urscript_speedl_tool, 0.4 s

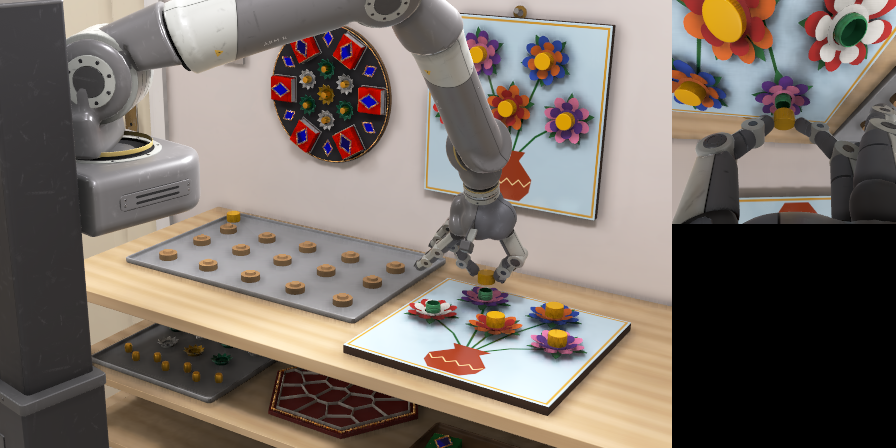R 273 644 1649, 15 91 38, -89 -5 46, 27, tips 0 -26 176, 30 115 165, 0 25 178, -30 111 167. Base. Camera 1527, 0 32 95, 100 -1 0

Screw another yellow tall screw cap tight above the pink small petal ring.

speedl(in_tool([0.017, -0.003, 0.024, 0.00, 0.00, 0.00]), a=5)
rq_move(234)
set_thumb([0.000, 0.000, 0.000])
set_index([0.000, 0.000, 0.000])
set_middle([0.000, 0.000, 0.000])
set_ring([0.000, 0.000, 0.000])
set_base([0.000, 0.000, 0.000])
